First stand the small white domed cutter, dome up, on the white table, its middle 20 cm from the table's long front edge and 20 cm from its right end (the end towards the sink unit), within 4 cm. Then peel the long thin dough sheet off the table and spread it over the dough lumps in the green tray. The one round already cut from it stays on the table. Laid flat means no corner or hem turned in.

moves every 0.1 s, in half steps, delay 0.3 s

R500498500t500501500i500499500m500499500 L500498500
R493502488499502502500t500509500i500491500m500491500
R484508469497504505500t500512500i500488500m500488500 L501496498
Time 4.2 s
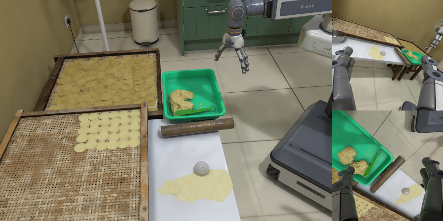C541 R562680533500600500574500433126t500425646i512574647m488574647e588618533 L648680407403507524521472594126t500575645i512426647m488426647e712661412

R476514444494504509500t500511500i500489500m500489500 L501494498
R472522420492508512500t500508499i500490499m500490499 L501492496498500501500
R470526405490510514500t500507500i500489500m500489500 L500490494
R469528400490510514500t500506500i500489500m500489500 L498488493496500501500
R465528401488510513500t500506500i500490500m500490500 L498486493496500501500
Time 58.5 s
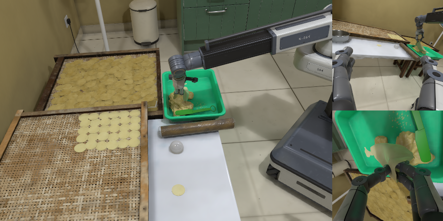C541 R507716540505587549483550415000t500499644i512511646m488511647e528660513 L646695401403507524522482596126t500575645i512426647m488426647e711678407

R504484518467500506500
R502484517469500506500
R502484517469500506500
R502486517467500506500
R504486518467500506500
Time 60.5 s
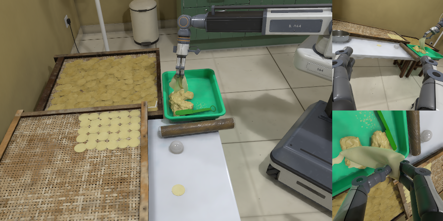C541 R508705552488591459483458411000t500500644i512511646m488511647e539648571 L646695401403507524522482596126t500575645i512426647m488426647e711678407

hold
R502498499
hold
hold
hold
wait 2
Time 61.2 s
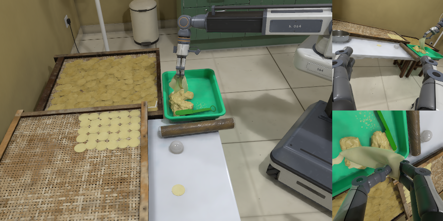C541 R508706552488591459483458411000t500500644i512511646m488511647e539648571 L646695401403507523522482596126t500575645i512426647m488426647e711678407

hold
R502488515502506501500
R505478528504514499500
R506470539506518500500
R507468543506520500500
R509466544506520500500
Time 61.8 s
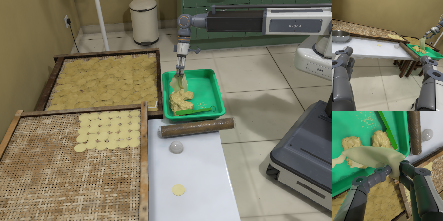C541 R508704554487591461480459411000t500500644i512511646m488511647e540648571 L646695401403507524522482596126t500575645i512426647m488426647e711678407

R507466543507522498500
R507470543507526498500
R507472541507532498500
R507476535505540495500
R507482527502546494500
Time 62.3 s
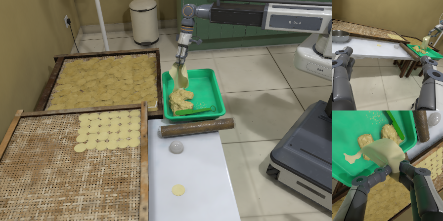C541 R509697566482593469462464415000t500500644i512511646m488511647e545640576 L646695401403507523522482596126t500575645i512426647m488426647e711678407

R506486524502548494500
R506486524502550494500
R506488522502550494500
R506488522502550494500
R504488522502550494500
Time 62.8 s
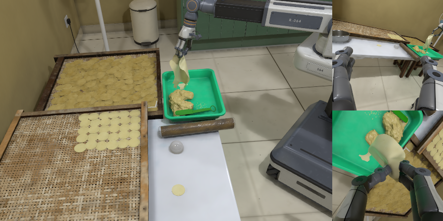C541 R511692574476595481431469435000t500500644i512511646m488511647e549635578 L646695401403507524522482596126t500575645i512426647m488426647e711678407

R505488520502550494500
R505490514501550496500
R504492509501550498500
R503494505500550500500
R502496501500550500500
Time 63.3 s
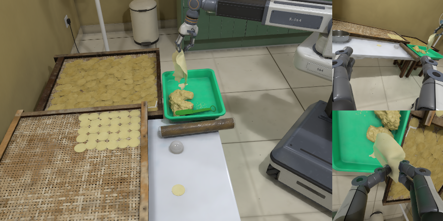C541 R512690581475597493407474474000t500500644i512511646m488511647e551632577 L646695401403507523522482596126t500575645i512426647m488426647e711678407

R502498499500550500500
R502498501500550500500
R502498501500550500500
R500496500500550500500
R500496500500550500500
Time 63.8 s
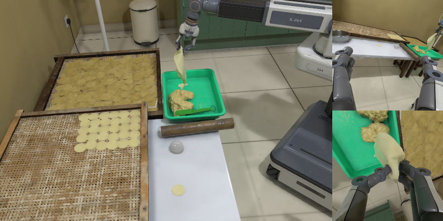C541 R512689582475597505405474518000t500500644i512511646m488511647e552631572 L646695401403507523522482596126t500575645i512426647m488426647e711678407

R502496501500550500500
R502498499502550501500
R501498496504550501500
R499500496504550501500
R500500494505550503500
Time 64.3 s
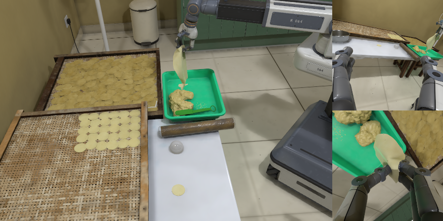C541 R513689582480597516423474559000t500500644i512511645m488511647e550631567 L646695401403507523522482596126t500575645i512426647m488426647e711678407

R500500494505550503500
R500498494504550501500
R499498496504550501500
R500500494506550502500
R499500496506548502500
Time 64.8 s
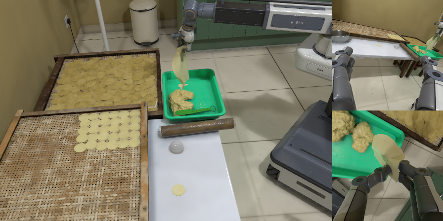C541 R513690581488596527459470586000t500500644i512511645m488511647e546632560 L646695401403507523522482596126t500575645i512426647m488426647e711678407

R497500495504542501500
R499498496502534501500
R501498498502524501500
R501498498502512501500
hold
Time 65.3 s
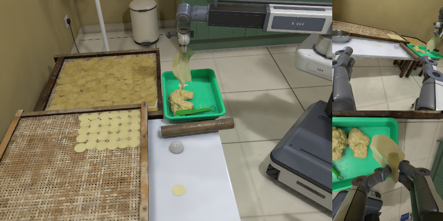C541 R512690580500594533498467594000t500500644i512511645m488511647e538633556 L646695401403507523522482596126t500575645i512426647m488426647e711678407

R502496501
hold
hold
hold
hold
hold
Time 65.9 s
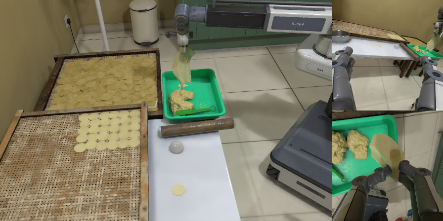C541 R512690579503594534506466594000t500500644i512511645m488511647e536633555 L646695401403507523522482596126t500575645i512426647m488426647e711678407

hold
hold
hold
hold
hold
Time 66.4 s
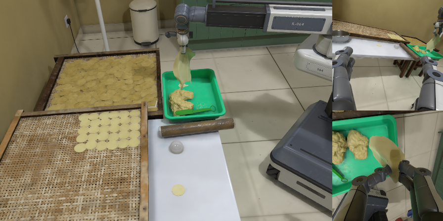C541 R512690579503594534506466594000t500500644i512511645m488511647e536633555 L646695401403507524522482596126t500575645i512426647m488426647e711678407

hold
hold
hold
hold
hold
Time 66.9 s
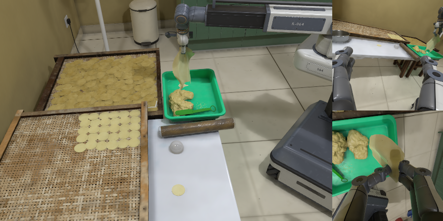C541 R512690580503594534506466594000t500500644i512511645m488511647e536633555 L646695401403507523522482596126t500575645i512426647m488426647e711678407

hold
hold
hold
hold
hold
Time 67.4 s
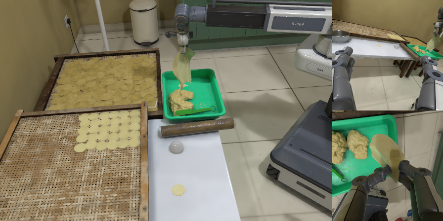C541 R512690579503594534506466594000t500500644i512511645m488511647e536633555 L646695401403507523522482596126t500575645i512426647m488426647e711678407

hold
hold
hold
hold
hold
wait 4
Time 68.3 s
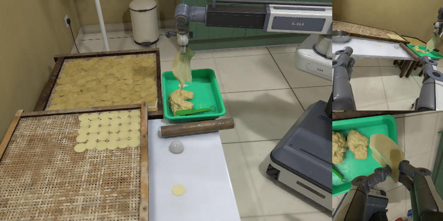C541 R512690579503594534506466594000t500500644i512511645m488511647e536633555 L646695401403507524522482596126t500575645i512426647m488426647e711678407

hold
hold
hold
hold
hold
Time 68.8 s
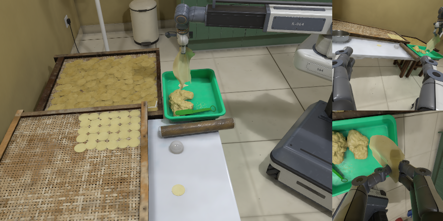C541 R512690579503594534506466594000t500500644i512511645m488511647e536633555 L646695401403507524522482596126t500575645i512426647m488426647e711678407

R493504486502512501500
R489510472504522501500
R485516463504524499500
R487516463504524499500
R488520461504518499500
R492524461
R494528461502504501500
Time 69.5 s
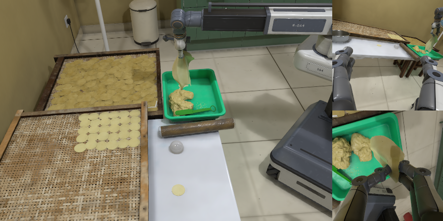C541 R510693574508593536519463591000t500500644i512511645m488511647e532636551 L646695401403507523522482596126t500575645i512426647m488426647e711678407

R494528461504502501500
R494528461
R496528462502500499500
R495526464502500499500
R495526464
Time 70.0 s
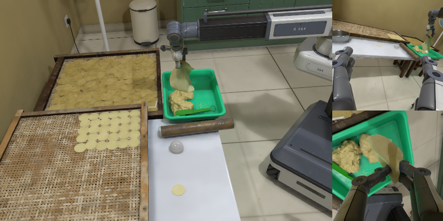C541 R508701563510592538525460588000t500500644i512511645m488511647e527643541 L646695401403507523522482596126t500575645i512426647m488426647e711678407

R496522470502500501500
R498514477
R499506487
hold
hold
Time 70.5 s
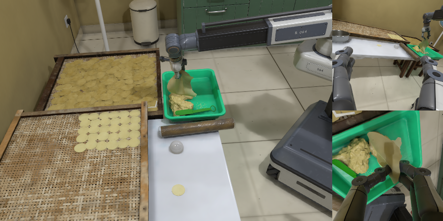C541 R506708554511591540525458587000t500500644i512511645m488511647e525650531 L646695401403507523522482596126t500575645i512426647m488426647e711678407

hold
hold
hold
hold
hold
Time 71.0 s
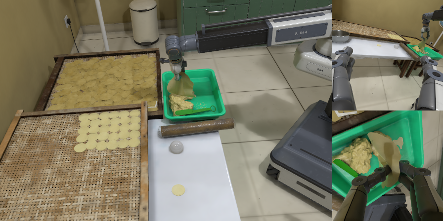C541 R506709553511591540525458587000t500500644i512511645m488511647e525651530 L646695401403507523522482596126t500575645i512426647m488426647e711678407

hold
hold
hold
hold
hold
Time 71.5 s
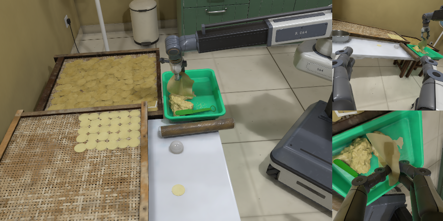C541 R506709553511591540525458587000t500500644i512511645m488511647e525651530 L646695401403507523522482596126t500575645i512426647m488426647e711678407

hold
hold
hold
hold
hold
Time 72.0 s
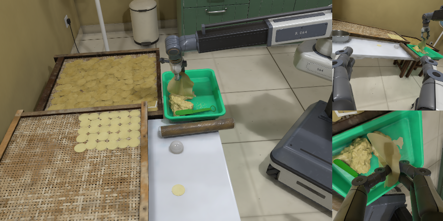C541 R506709553511591540525458587000t500500644i512511645m488511647e525651530 L646695401403507523522482596126t500575645i512426647m488426647e711678407

hold
hold
R500506485504500501500
R499516473505498503500
R497520464505498505500
R498520462505500505500
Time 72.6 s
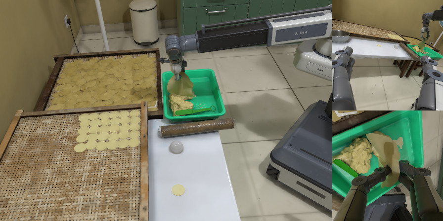C541 R506709553511591540525458587000t500500644i512511645m488511647e525651530 L646695401403507523522482596126t500575645i512426647m488426647e711678407

R498522462507500506500
R498524462507498506500
R497524464505498505500
R497524464504498507500
R499526466504498507500
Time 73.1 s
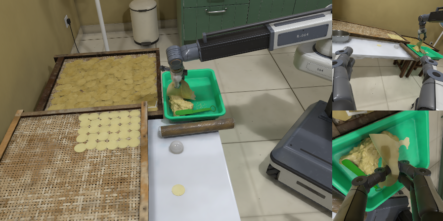C541 R505714544507589545526455585000t500500644i512511645m488511647e526656520 L646695401403507524522482596126t500575645i512426647m488426647e711678407

R501528467507498506500
R498528468506500508500
R498530468504500507500
R499526473505500505500
R498524477505500505500
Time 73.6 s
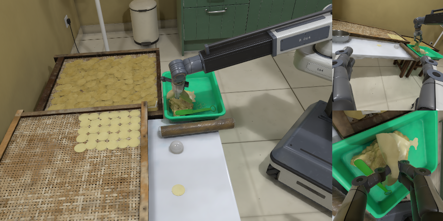C541 R505722535501587550527452583000t500500644i512511645m488511647e529664510 L646695401403507523522482596126t500575645i512426647m488426647e711678407

R499522479505500505500
R501522482505500505500
R499520481505500505500
R500518485503500505500
R500508492
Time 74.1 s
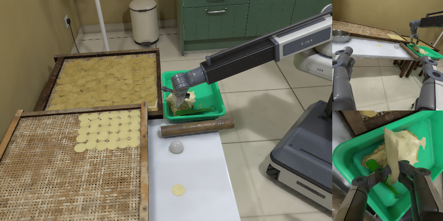C541 R504730528496584554530450581000t500500644i512511645m488511647e530672502 L646695401403507523522482596126t500575645i512426647m488426647e711678407

R501500498
hold
hold
hold
hold
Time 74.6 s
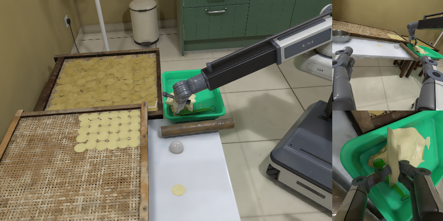C541 R504734525494583556531449580000t500500644i512511645m488511647e531676498 L646695401403507524522482596126t500575645i512426647m488426647e711678407

R502498494503500503500t500505498
R503498490505500503500t500497500i500501500m500499499
R502498484505500505500t500482502i500510501m500509500
R501496482502502507500t500473502i500516501m500516500
R503490480500500506500t500475501i500515501m500517500
R504482478498498508500m500511500
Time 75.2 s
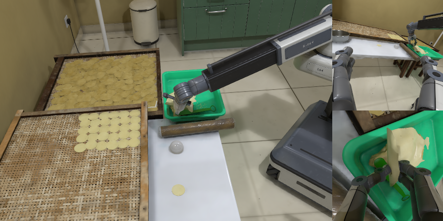C541 R504734524492582557532448579000t500498644i512512646m488511647e532677496 L646695401403507523522482596126t500575645i512426647m488426647e711678407

R508470479494498509500t500494500
R513458483490496508500
R523446485487496509500
R529440485487494511500
R542432484485492510500
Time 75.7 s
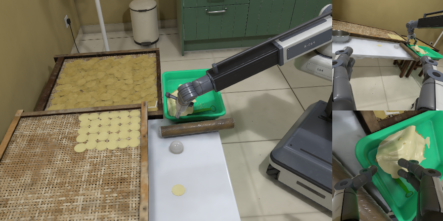C541 R505729518486582555535452580040t500471645i512528647m488528647e536674492 L646695401403507524522482596126t500575645i512426647m488426647e711678407

R552426485485490510500
R558424487482490512500
R559424487482490512500
R558426487484490512500
R555430488484490512500
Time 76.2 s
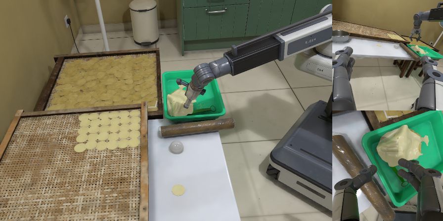C541 R515712513474587542533467588040t500471646i512528647m488528647e552657495 L646695401403507524522482596126t500575645i512426647m488426647e711678407

R546440490487492511500
R535454493490494508500
R518476495
R506492500
hold
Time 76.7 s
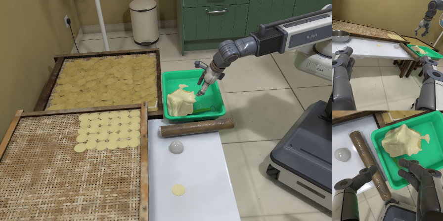C541 R529695510462588527528483595040t500471646i512528647m488528647e574641502 L646695401403507524522482596126t500575645i512426647m488426647e711678407

hold
hold
R500498500
hold
hold
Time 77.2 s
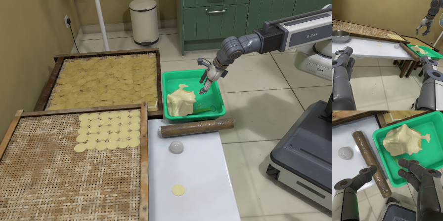C541 R530693510461588526527484595040t500471646i512528647m488528647e578639503 L646695401403507524522482596126t500575645i512426647m488426647e711678407

hold
hold
hold
hold
hold
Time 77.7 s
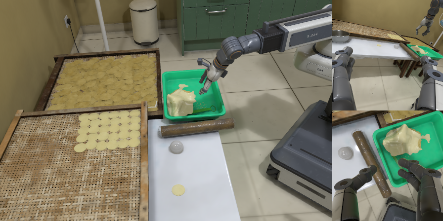C541 R530693510461588526527484595040t500471646i512528647m488528647e578639503 L646695401403507523522482596126t500575645i512426647m488426647e711678407

done
